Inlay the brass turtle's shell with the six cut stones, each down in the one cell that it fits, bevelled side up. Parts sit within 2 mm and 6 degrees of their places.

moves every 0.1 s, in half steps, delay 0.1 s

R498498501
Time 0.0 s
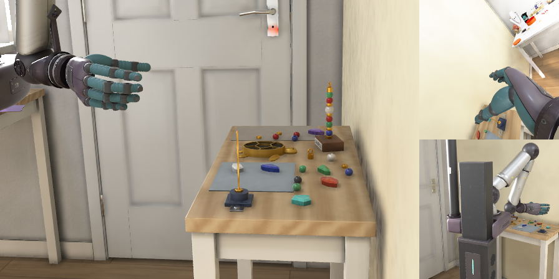C516 R466541493600510500499504400096t515488623i521606624m504606625r487607622l472604602e431455498

B504503495
B514510481
R501500502 B527519463
B538526448
B545530440
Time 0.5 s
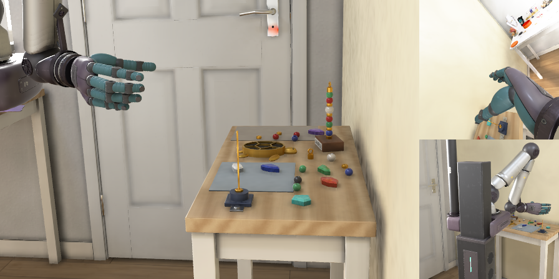C516 R471540491599510490490504401096t515488623i521606624m504606625r487607622l472604602e436455500

B545530439
B539527446
B529520459
B516511477
hold
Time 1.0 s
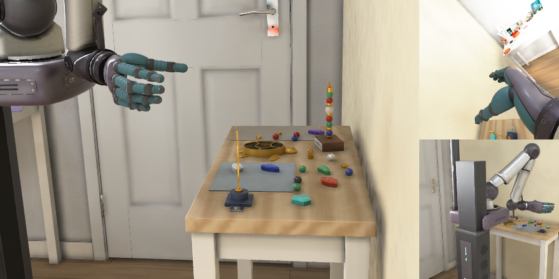C516 R480541487596510473473504404096t515488623i521606624m504606625r487607622l472604602e446455501

hold
hold
hold
hold
hold
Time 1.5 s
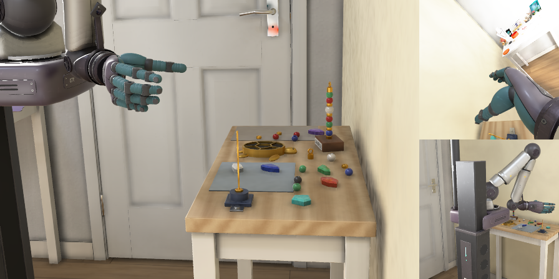C516 R479541487596510474473504404096t515488623i521606624m504606625r487607622l472604602e446455501

hold
hold
Rm500499500
Ri498500500m500485500r500492501l500499501
Ri496500500m500453485r500462496l502480507
Ri495500500m501445465r502437471l505448498
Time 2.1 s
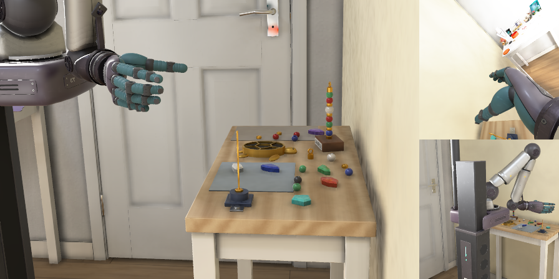C516 R479541487596510474473504404096t515488623i520606624m504596625r487601622l472603603e446455501

Rm502459453r502447450l507438471
Ri498500500m502483465r502474452l505459452
Rr501496473l502487464
Rm501499495l500500483
Rr500501497
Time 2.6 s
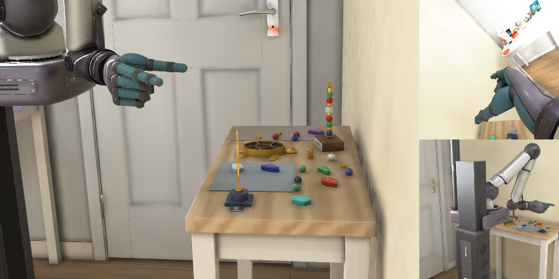C516 R479541487596510474473504404071t515488623i516605624m506544576r490540568l478538564e446455501

R500500500r500500499l500501497
R511502501496494501500
R529504506493486504500
R553508510486476510500e525502522
R576512518477464515500e539502535
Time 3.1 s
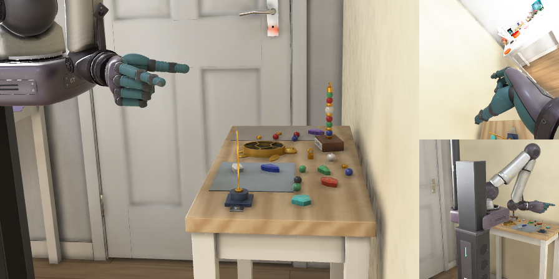C516 R482541487597510477477502403072t515488623i515606624m507544575r490540566l478539560e448456502

R599516526466452520500e550504546
R617520538455440525500e560508556
R629524551444428530500e563508567
R635530564433418536500e566508579
R631534575421410537500e567508591
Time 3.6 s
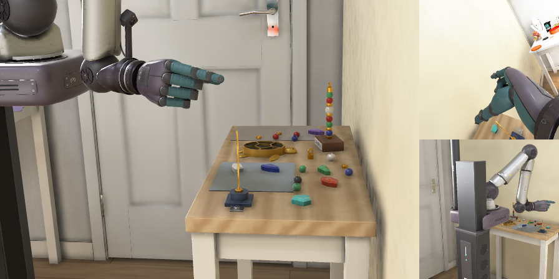C516 R503546495597524510516474405072t515488623i515606624m507544575r490540566l478539560e459457513

R623538583409406538500e564510602
R608540586399402539500e558510610
R591542580390400537500e550510617
R575538568385402533500e542510617
R561534553383404529500e533510615
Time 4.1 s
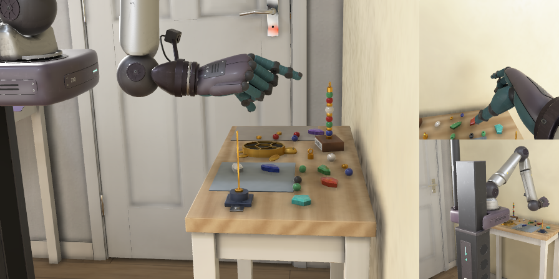C516 R526555512567565537574442467072t515488623i515606624m507544575r490540566l478539560e471459535

R550524538386410524500e523508612
R542512523393416520500e515508604
R536502511404426515500e509508591
R531492500418438511500e503508578
R526488495434452508500e501506562
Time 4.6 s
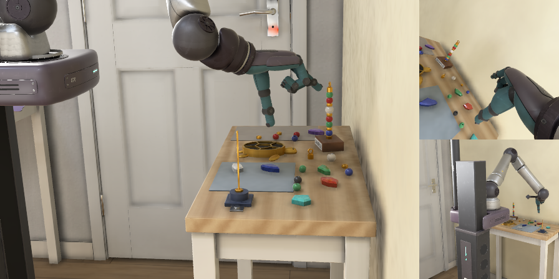C516 R535560517540591508576462553072t515488623i515606624m507544575r490540566l478539560e474461554

R519488495452466505500e500506546
R512490497471478502500
hold
hold
R498498499498500501500
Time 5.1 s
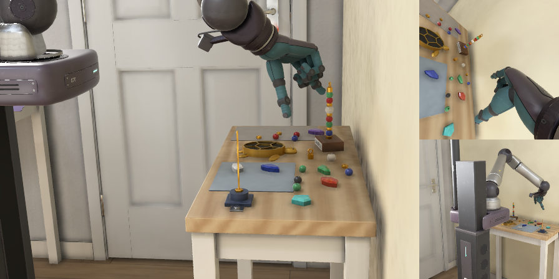C516 R538559516538592490563482575072t515488623i515606624m507544575r490540566l478539560e474461560

hold
hold
R500502500502500501500t500504501i500496501
R502510499503502503500t500512501i500489501
R506522500506504507500t500512501i500487501
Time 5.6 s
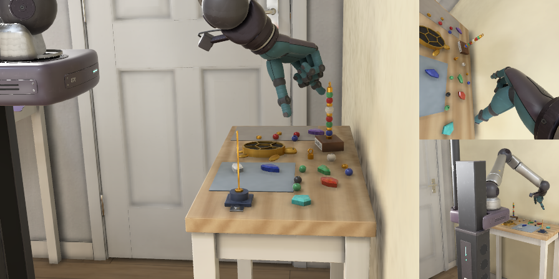C516 R538559516537592490564483575068t515490624i515603625m507544575r490540566l478539560e474462560

R513534501510506512500t500512499i500487495
R517544501513508517500t500510493i500487487
R521550500514510519500t500512486i500487483
R521550500514512521500t501511484i501490488
R521552502514512521500t501511489i501490495
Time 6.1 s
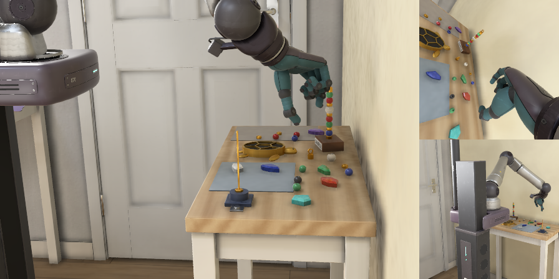C516 R541567516527596495569484571034t516511615i516578610m507544575r490540566l478539560e479468558

R520552503514512521500t500506497i500501500
R521552500514512521500t499504498i500498499m500500498r500500498l501500498
R521552502512512521500t500504499i500496500m500500499r500500499l501500500
R521552502512512521500r500500501
R521552502512512521500t501503499r500500501
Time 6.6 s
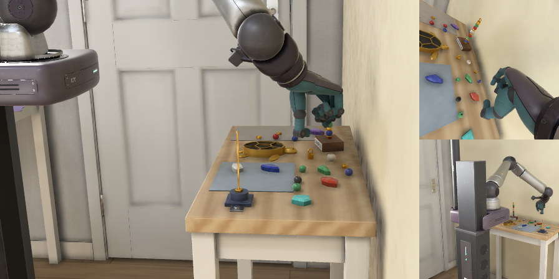C516 R545578517512599503576489563021t516521607i517571608m507544574r490540565l479539559e484478555

R521552502512512521500i500499500
R521550502512512521500
R521550500510510522500t500499500i500498499l500500499
R519550501510510520500t500502499i501496498m500500498r500500497l500500498
R515548502509508518500t500501500i500500499m500500501r500501500l500500499
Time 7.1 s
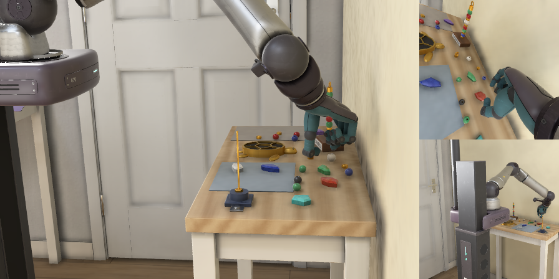C516 R549588518497599511582496557018t517523606i517568608m507544574r490540566l479539559e488488551

R509540502i500502500r500500501l500500501
R504530499504504507500l500500501
R502518499i500501501
R500512500
hold
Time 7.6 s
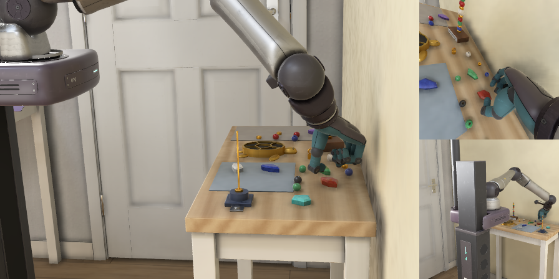C516 R551595518490598515584500554017t517524606i517570608m507544575r490540566l478539560e489494549

hold
hold
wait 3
R496498499
hold
hold
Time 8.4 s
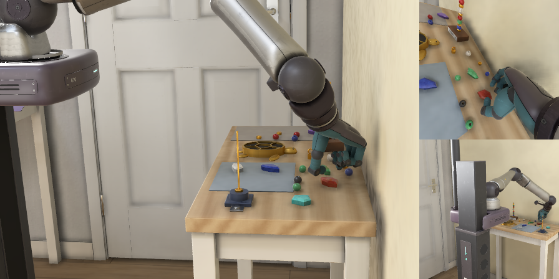C516 R550596518491598515584500554017t517524606i517569608m507544575r490540566l478539560e489494549

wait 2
R498504501
R498512501
R498520501
R498524501
R498524499
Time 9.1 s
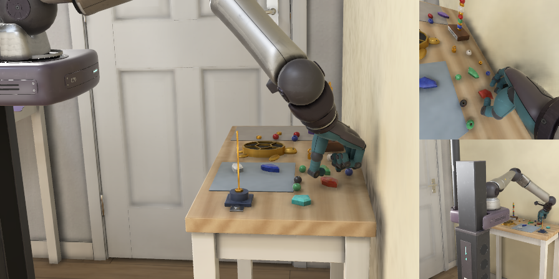C516 R550598518491598515584500554017t517524606i517569608m507544575r490540566l478539560e490496548

R498522499
R498514499
R498508501t501505500i501495500
R498504501
Ri500495500
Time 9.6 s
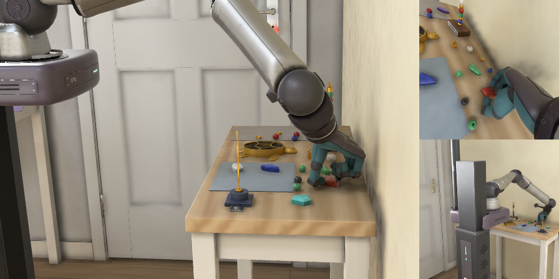C516 R550601518491598515584500554013t517527606i518567608m507544575r490540566l478539560e490498548

R498502501i500495500
Rt500498500i500498499m500500499r500500499
Rt500501499i501497498m500500497r500500497l501500498
hold
R498500499t500504499i500496499m500500497r500500497l501500497
Ri500496499m500500497r500500497
